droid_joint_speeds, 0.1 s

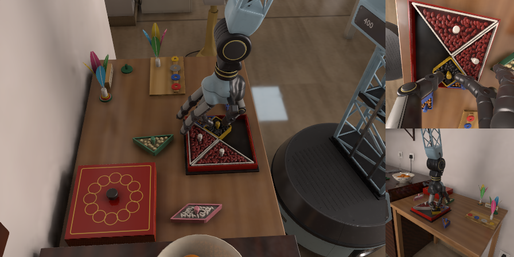R joints 1 42 -5 121 13 13 -5, 618 -44 58, 7 -1 -100, 98 -19 7, 24, tips 0 -26 176, 30 104 171, 0 22 177, -30 106 171. Torso joints 524. Base. Camera 924 576 818, -23 -61 -76, -94 34 0

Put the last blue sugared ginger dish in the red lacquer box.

[-0.04, -0.16, -0.07, 0.04, 0.01, 0.13, 0.06, 0.78, 0.000, 0.000, 0.000, 0.000, 0.000, 0.000, 0.000, -0.013, 0.006, 0.000, 0.026, -0.018, 0.001, 0.000, 0.000, 0.00]
